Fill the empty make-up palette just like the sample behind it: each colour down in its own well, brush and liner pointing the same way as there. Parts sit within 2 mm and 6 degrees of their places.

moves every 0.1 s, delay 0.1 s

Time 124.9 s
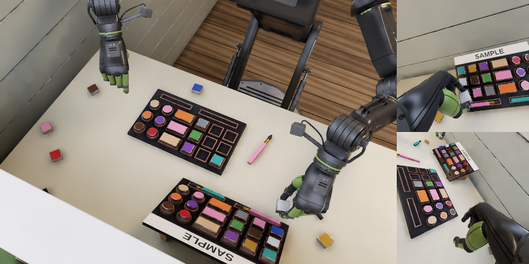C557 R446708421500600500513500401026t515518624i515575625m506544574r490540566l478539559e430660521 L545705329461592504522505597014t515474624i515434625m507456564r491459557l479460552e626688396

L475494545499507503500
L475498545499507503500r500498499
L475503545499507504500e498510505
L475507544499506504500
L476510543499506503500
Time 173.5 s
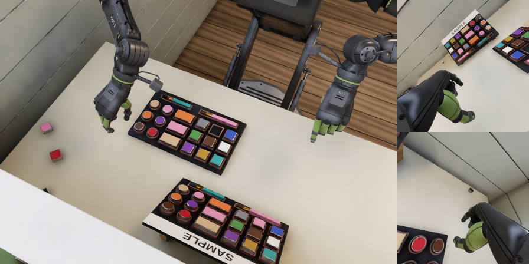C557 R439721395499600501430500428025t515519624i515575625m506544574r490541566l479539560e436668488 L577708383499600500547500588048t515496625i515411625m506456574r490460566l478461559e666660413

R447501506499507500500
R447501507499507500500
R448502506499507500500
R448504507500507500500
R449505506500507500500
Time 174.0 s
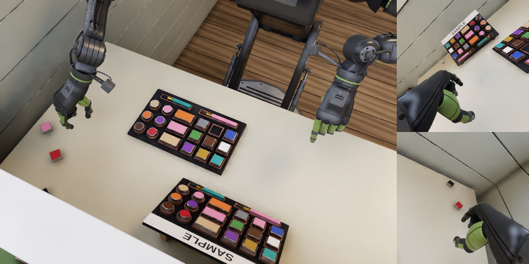C557 R410722398500600500422500438025t515519624i515575625m506544574r490541566l479539560e435668491 L577708383499600500547500588048t515496625i515411625m506456574r490460566l478461559e666661413

R453506506499506501500e504500489
R459506506499505501500
R470506504499504501500
R480508503499503500500
R490507501
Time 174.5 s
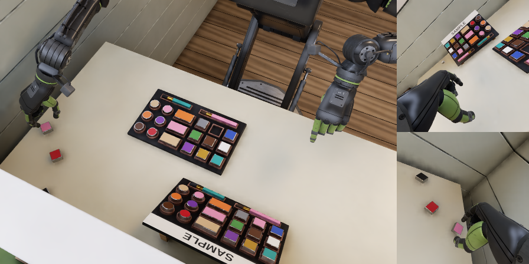C557 R386726401501600500416500446025t515519624i515575625m506544574r490541566l479539560e437668486 L576708383499600500547500588048t515496625i515411625m506456574r490460566l478461559e666660413

R496503501500501501500
R500500500
hold
R501499501
hold
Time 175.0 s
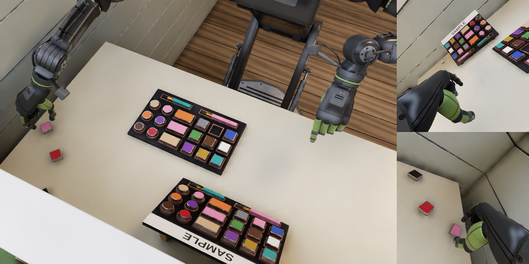C557 R384729401500600500415500447025t515519624i515575625m506544574r490541566l479539560e438670483 L577708383499600500547500588048t515496625i515411625m506456574r490460566l478461559e666660413

R501500501
R501506500500502500500
R501513499500503500500t500504500i500496500
R501513500500503500500
R502509500t500504500i500496500
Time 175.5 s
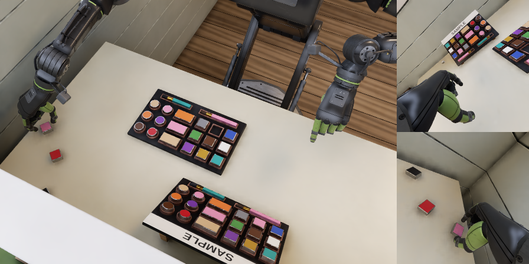C557 R384733401500600500414500450023t515521624i515573625m506544574r490541566l479539560e439671482 L577708383499600500547500588048t515496625i515411625m506456574r490460566l478461559e666660413

R501504501t500503500i500496500
R500502501t500503500i500496500
R500500501t500503500i500496500
Rt500503500i500496500
Rt500499500i499500500
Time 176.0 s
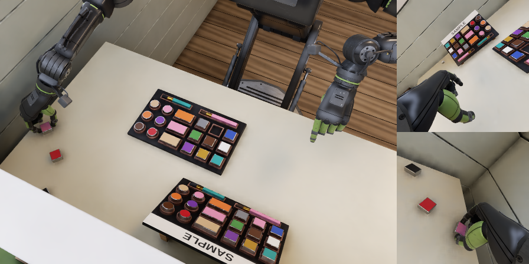C557 R384735401500600500413500451016t515525624i515568625m506544574r490541566l479539560e440673481 L577708383499600500547500588048t515496625i515411625m506456574r490460566l478461559e666660413

R501498501t500503499i500496499m500500499r500500499l500500499
R501492501t501508498i501492498m500500497r500500497l500500497
R502484501t501511498i502489498l501500497
R509479501499499500500i501490498m500500497r500500497
R519478501499497500500t500511498m500500497r500500497l501501498
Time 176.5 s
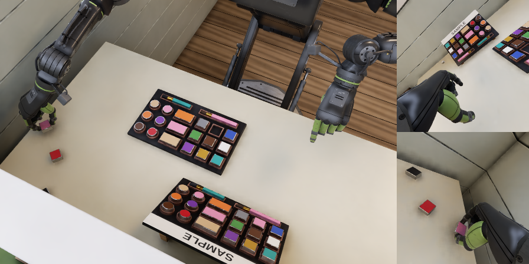C557 R384731401500600500413500450014t515526624i516566625m506544572r490541564l479539557e439671482 L577708383499600500547500588048t515496625i515411625m506456574r490460566l478461559e666660413

R533481501499495500500i501489497m500500497l501501498
R544484500498494500500m500500497r500500497l500500498e490492522
R550488500498494500500m500500497r500500497l500500498e492492518
R552490500498493500500
R552493500498493500500t501511498m500500497r500501497l500501498
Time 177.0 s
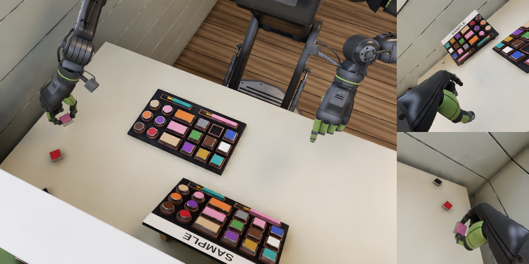C557 R405722400499600496418497442014t515526624i515566625m507544567r490540560l479540554e434667493 L577708383499600500547500588048t515496625i515411625m506456574r490460566l478461559e666660413

R552494500498493500500
R552496500498493500500
R552496499498493499500m500501498r500501498l500501498
R552496499498493499500
R552497499498493500500e502501494
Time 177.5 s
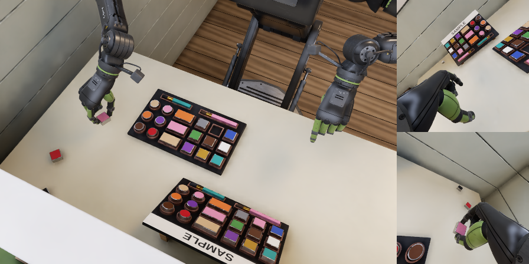C557 R433720399499600491426494433014t515526624i515566625m507545564r490542557l478541551e433668496 L577708383499600500547500588048t515496625i515411625m506456574r490460566l478461559e666661413

R552498500498493500500e503501491
R551499500498493499500e504503489
R551500500498493499500e506505485
R551500499498493499500
R551500499498493500500
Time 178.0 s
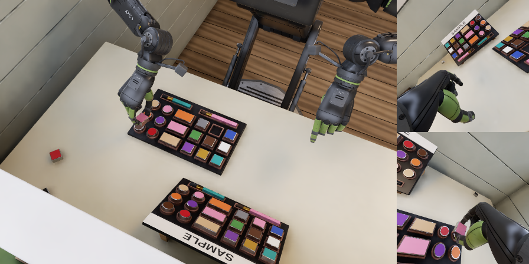C557 R461719398501599487436490424014t515526624i515566625m507545563r490542556l478542551e435670491 L577708383499600500547500588048t515496625i515411625m506456574r490460566l478461559e666660413

R551501500498494500500
R551502500498493499500
R551503500498493499500e514506476
R551503500498493499500
R550504499498493499500
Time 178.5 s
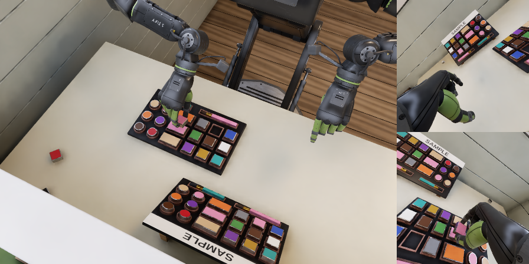C557 R489721397503599483446488417014t515526624i515566625m507545563r490542556l478542551e441674480 L577708383499600500547500588048t515496625i515411625m506456574r490460566l478461559e666660413

R545507500498494499500
R539507500498495500500
R529508501498496500500e515507485
R520508501499497499500
R510506501t502511497i501490497r499501500
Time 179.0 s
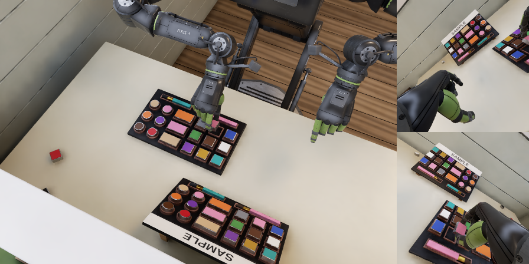C557 R510725396506598480454485413014t515526624i515566625m507545563r490542556l478542551e451680468 L577708383499600500547500588048t515496625i515411625m506456574r490460566l478461559e666660413

R504504501
hold
hold
hold
R499503501500499501500
R499507501
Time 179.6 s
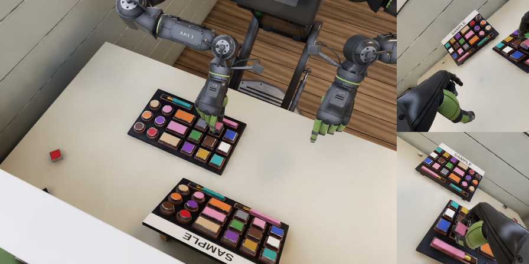C557 R512726396507598481454486412014t516526624i515566625m507545563r490543556l478542551e452681467 L577708383499600500547500588048t515496625i515411625m506456574r490460566l478461559e665660413

R500509501499499500500
R500507502
R498504504
R498501506501500500500
R499500504505500502500
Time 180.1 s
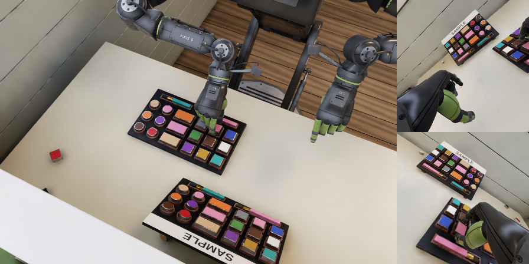C557 R511730397506598480456485412014t516526624i515566625m507545563r490543556l478542551e452683468 L577708383499600500547500588048t515496625i515411625m506456574r490460566l478461559e665660413

R500501501510500504500
R501502498513500506500
R501501497514500507500t500507498i502492498
R501500499509501505500t500502500i501497500
R500500500t500499500i500501500
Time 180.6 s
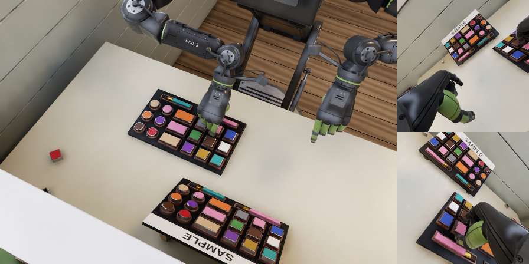C557 R512731397498600500456499410014t516526624i515567625m507545563r490543556l478542551e457680462 L577708382499600500547500589048t515496625i515411625m506456574r490460566l478461559e666660413

R499500501500500500500t500498500i499503500
hold
R500499501
hold
hold
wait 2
